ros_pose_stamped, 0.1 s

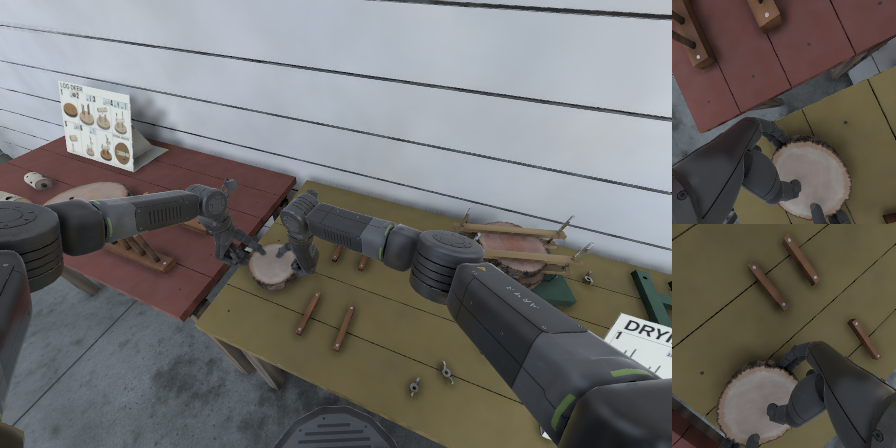R 510 112 65, 15 67 -73, -16 -71 -69, 60, tips 15 12 124, 24 85 125, 6 88 126, -10 40 66, -21 39 60. L 531 214 69, -14 -68 -72, -15 -70 69, 60, tips 15 -12 124, 24 -86 126, 6 -87 126, -10 -40 66, -21 -39 60. Base. Camera 74 0 685, 68 -3 -73, -4 -100 0
right_pose: {position: {x: 0.5102, y: 0.1116, z: 0.0649}, orientation: {x: -0.924, y: 0.101, z: -0.040, w: 0.367}}
right_gripper: {position: 0.0596}
right_thumb: {thumb_x: 0.0150, thumb_y: 0.0123, thumb_z: 0.1243}
right_index: {index_x: 0.0242, index_y: 0.0855, index_z: 0.1253}
right_middle: {middle_x: 0.0063, middle_y: 0.0883, middle_z: 0.1261}
right_ring: {ring_x: -0.0099, ring_y: 0.0400, ring_z: 0.0658}
right_little: {little_x: -0.0215, little_y: 0.0392, little_z: 0.0595}
left_pose: {position: {x: 0.5308, y: 0.2142, z: 0.0687}, orientation: {x: 0.922, y: -0.097, z: -0.037, w: 0.372}}
left_gripper: {position: 0.0598}
left_thumb: {thumb_x: 0.0150, thumb_y: -0.0118, thumb_z: 0.1241}
left_index: {index_x: 0.0240, index_y: -0.0859, index_z: 0.1256}
left_middle: {middle_x: 0.0062, middle_y: -0.0874, middle_z: 0.1258}
left_ring: {ring_x: -0.0098, ring_y: -0.0403, ring_z: 0.0663}
left_little: {little_x: -0.0214, little_y: -0.0390, little_z: 0.0596}
base: {forward: 0.0000, left: 0.0000, turn_left: 0.000}

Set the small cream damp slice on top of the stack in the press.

right_pose: {position: {x: 0.5085, y: 0.1181, z: 0.0855}, orientation: {x: -0.919, y: 0.098, z: -0.041, w: 0.379}}
right_gripper: {position: 0.0436}
right_thumb: {thumb_x: 0.0152, thumb_y: 0.0126, thumb_z: 0.1243}
right_index: {index_x: 0.0236, index_y: 0.0769, index_z: 0.1253}
right_middle: {middle_x: 0.0058, middle_y: 0.0727, middle_z: 0.1240}
right_little: {little_x: -0.0212, little_y: 0.0391, little_z: 0.0591}
left_pose: {position: {x: 0.5289, y: 0.2075, z: 0.0875}, orientation: {x: 0.918, y: -0.099, z: -0.038, w: 0.383}}
left_gripper: {position: 0.0427}
left_thumb: {thumb_x: 0.0150, thumb_y: -0.0119, thumb_z: 0.1241}
left_index: {index_x: 0.0240, index_y: -0.0750, index_z: 0.1246}
left_middle: {middle_x: 0.0061, middle_y: -0.0724, middle_z: 0.1239}
left_ring: {ring_x: -0.0098, ring_y: -0.0397, ring_z: 0.0659}
left_little: {little_x: -0.0212, little_y: -0.0386, little_z: 0.0594}
base: {forward: 0.0000, left: -0.0003, turn_left: 0.000}
